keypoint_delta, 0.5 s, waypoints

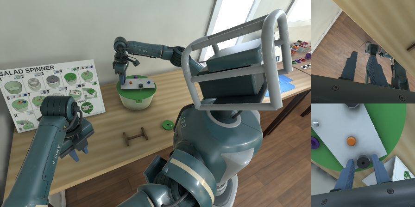R -141 533 754, 0 100 1, -10 1 -99, 35. L -205 494 270, 0 100 -1, 56 1 83, 24. Base. Camera 695, 6 68 73, 100 -9 0

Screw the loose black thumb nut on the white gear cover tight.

R500500500496501465503500534 L500500500 B500500500
